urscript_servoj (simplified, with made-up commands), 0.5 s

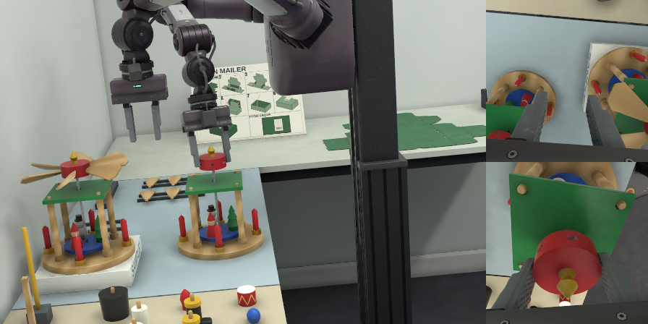R joints 97 7 -104 115 -61 0 93, 295 97 211, -6 25 -97, -97 -24 0, 63. L joints 135 56 -128 118 -79 21 56, 421 269 323, 0 0 -100, 100 -1 0, 40. Torso joints 786. Base. Camera 234 1754 649, -1 -96 -26, -100 3 -9
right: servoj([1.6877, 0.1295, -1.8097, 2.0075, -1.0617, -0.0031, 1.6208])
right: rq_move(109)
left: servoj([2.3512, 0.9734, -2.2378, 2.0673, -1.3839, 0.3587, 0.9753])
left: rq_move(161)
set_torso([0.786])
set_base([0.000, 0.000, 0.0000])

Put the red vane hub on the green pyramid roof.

right: servoj([1.6839, 0.1276, -1.8102, 2.0049, -1.0637, -0.0056, 1.6202])
right: rq_move(61)
left: servoj([2.3493, 0.9742, -2.2388, 2.0682, -1.3815, 0.3559, 0.9759])
set_base([0.000, 0.000, -0.0003])
